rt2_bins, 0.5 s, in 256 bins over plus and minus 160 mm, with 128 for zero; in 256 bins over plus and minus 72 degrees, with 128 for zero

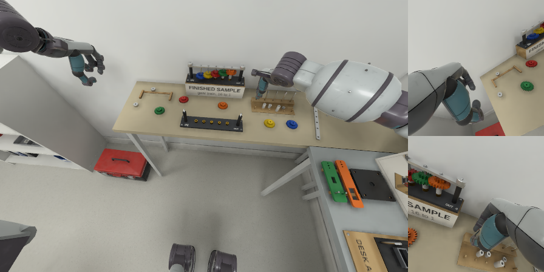R 814 -167 64, 6 8 -100, 99 -12 5, 3, tips 22 41 153, 24 74 155, 9 55 92. L 639 490 206, 1 1 -100, -100 -5 -1, 18, tips 24 -31 133, 26 -85 136, 9 -54 93. Base. Camera 206 10 576, 53 8 -84, 15 -99 0

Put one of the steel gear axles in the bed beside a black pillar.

0 127 128 125 128 128 128 255 128 131 128 129 124 128 128 128 128 128 128 128 128 128 128 217 128 128 128 128 128 128 128 128 128 128 128 128
